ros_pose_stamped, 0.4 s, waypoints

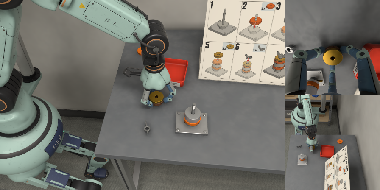R 439 99 20, -1 0 -100, 54 84 -1, 46, tips 0 -31 146, 27 15 146, -28 16 146. Base. Camera 511 -375 624, -16 62 -77, 99 14 -9
pose: {position: {x: 0.4390, y: 0.0992, z: 0.0203}, orientation: {x: -0.281, y: -0.960, z: 0.002, w: 0.003}}
gripper: {position: 0.0464}
thumb: {thumb_x: 0.0000, thumb_y: -0.0306, thumb_z: 0.1456}
index: {index_x: 0.0273, index_y: 0.0152, index_z: 0.1460}
middle: {middle_x: -0.0277, middle_y: 0.0156, middle_z: 0.1456}
base: {forward: 0.0000, left: 0.0000, turn_left: 0.000}

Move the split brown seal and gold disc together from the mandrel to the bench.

pose: {position: {x: 0.4387, y: 0.0991, z: 0.0142}, orientation: {x: -0.281, y: -0.960, z: 0.001, w: 0.002}}
gripper: {position: 0.0443}
thumb: {thumb_x: 0.0000, thumb_y: -0.0317, thumb_z: 0.1457}
index: {index_x: 0.0283, index_y: 0.0161, index_z: 0.1459}
middle: {middle_x: -0.0288, middle_y: 0.0165, middle_z: 0.1456}
base: {forward: -0.0002, left: -0.0001, turn_left: 0.000}
